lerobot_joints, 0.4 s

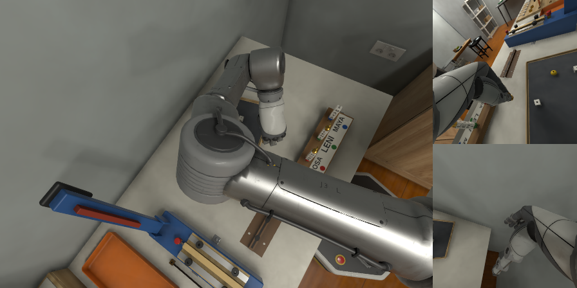R joints 108 49 -65 87 -100 92 -118, 624 -41 461, 0 0 -100, 100 0 0, 104, tips 9 -10 133, 25 112 135, 7 113 135, -11 113 131. L joints 91 52 -107 94 -65 94 22, 485 228 119, -1 1 -100, 86 -50 -1, 0, tips 18 -47 135, 18 -58 136, 7 -47 74, -11 -45 66. Torso joints 708. Camera 331 442 778, 34 -12 -93, -63 -77 -13
{"right_j1.pos": 107.6, "right_j2.pos": 48.6, "right_j3.pos": -64.6, "right_j4.pos": 87.4, "right_j5.pos": -100.0, "right_j6.pos": 92.2, "right_j7.pos": -118.4, "right_grip.pos": 100, "right_thumb_x.pos": 8.8, "right_thumb_y.pos": -10.0, "right_thumb_z.pos": 133.1, "right_index_x.pos": 24.9, "right_index_y.pos": 112.3, "right_index_z.pos": 134.9, "right_middle_x.pos": 6.5, "right_middle_y.pos": 112.7, "right_middle_z.pos": 135.3, "right_ring_x.pos": -11.4, "right_ring_y.pos": 113.1, "right_ring_z.pos": 131.3, "left_j1.pos": 91.4, "left_j2.pos": 52.0, "left_j3.pos": -106.9, "left_j4.pos": 94.1, "left_j5.pos": -65.4, "left_j6.pos": 94.1, "left_j7.pos": 21.5, "left_grip.pos": 0, "left_thumb_x.pos": 17.8, "left_thumb_y.pos": -46.6, "left_thumb_z.pos": 134.7, "left_index_x.pos": 17.7, "left_index_y.pos": -58.3, "left_index_z.pos": 136.0, "left_middle_x.pos": 7.0, "left_middle_y.pos": -46.8, "left_middle_z.pos": 73.8, "left_ring_x.pos": -10.6, "left_ring_y.pos": -44.7, "left_ring_z.pos": 65.8, "t1.pos": 707.6}

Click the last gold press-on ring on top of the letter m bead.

{"right_j1.pos": 107.6, "right_j2.pos": 48.6, "right_j3.pos": -64.6, "right_j4.pos": 87.5, "right_j5.pos": -100.0, "right_j6.pos": 92.2, "right_j7.pos": -118.3, "right_grip.pos": 100, "right_thumb_x.pos": 8.8, "right_thumb_y.pos": -9.9, "right_thumb_z.pos": 133.1, "right_index_x.pos": 24.9, "right_index_y.pos": 112.2, "right_index_z.pos": 134.9, "right_middle_x.pos": 6.5, "right_middle_y.pos": 112.7, "right_middle_z.pos": 135.4, "right_ring_x.pos": -11.4, "right_ring_y.pos": 113.1, "right_ring_z.pos": 131.4, "left_j1.pos": 92.5, "left_j2.pos": 47.1, "left_j3.pos": -102.9, "left_j4.pos": 96.0, "left_j5.pos": -53.2, "left_j6.pos": 88.8, "left_j7.pos": 42.6, "left_grip.pos": 0, "left_thumb_x.pos": 18.5, "left_thumb_y.pos": -52.7, "left_thumb_z.pos": 132.9, "left_index_x.pos": 18.5, "left_index_y.pos": -52.4, "left_index_z.pos": 134.3, "left_middle_x.pos": 7.0, "left_middle_y.pos": -46.8, "left_middle_z.pos": 74.2, "left_ring_x.pos": -10.6, "left_ring_y.pos": -44.2, "left_ring_z.pos": 66.4, "t1.pos": 708.4}
